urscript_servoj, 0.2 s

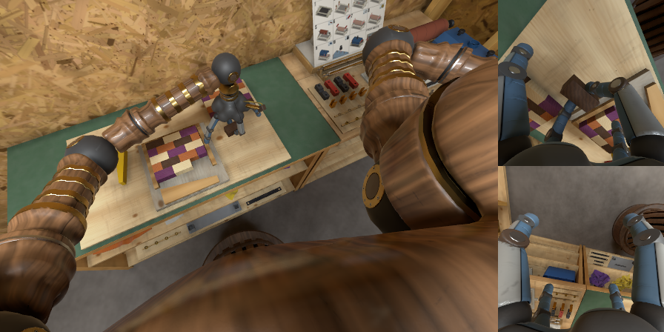R joints 34 74 90 119 104 97 -35, 70 -747 229, 0 0 -100, 46 89 0, 195, tips 0 -110 179, 109 0 179, 0 109 179, -109 0 179. L joints 7 57 -80 92 56 -99 89, 583 -153 118, 1 -1 -100, -98 -18 -1, 30, tips 0 25 178, 118 0 176, 0 -25 178, -119 0 176. Torso joints 429. Base. Camera 93 -26 836, 39 -15 -91, -37 -93 0
servoj([0.6004, 1.2950, 1.5725, 2.0764, 1.8174, 1.6996, -0.6170]) # right
rq_move(0) # right
set_thumb([0.000, -0.110, 0.179]) # right
set_index([0.109, 0.000, 0.179]) # right
set_middle([0.000, 0.109, 0.179]) # right
set_ring([-0.109, 0.000, 0.179]) # right
servoj([0.1263, 0.9960, -1.3895, 1.6079, 0.9807, -1.7296, 1.5546]) # left
rq_move(215) # left
set_thumb([0.000, 0.025, 0.178]) # left
set_index([0.118, 0.000, 0.176]) # left
set_middle([0.000, -0.025, 0.178]) # left
set_ring([-0.119, 0.000, 0.176]) # left
set_torso([0.429])
set_base([0.000, 0.000, 0.0000])

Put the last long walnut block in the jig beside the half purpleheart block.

servoj([0.5999, 1.2936, 1.5743, 2.0759, 1.8198, 1.6979, -0.6162]) # right
servoj([0.2605, 0.9589, -1.4526, 1.7630, 0.9780, -1.7808, 1.5470]) # left
rq_move(234) # left
set_thumb([0.000, 0.014, 0.172]) # left
set_index([0.115, 0.000, 0.177]) # left
set_middle([0.000, -0.009, 0.170]) # left
set_ring([-0.115, 0.000, 0.177]) # left
set_base([0.000, 0.000, -0.0003])
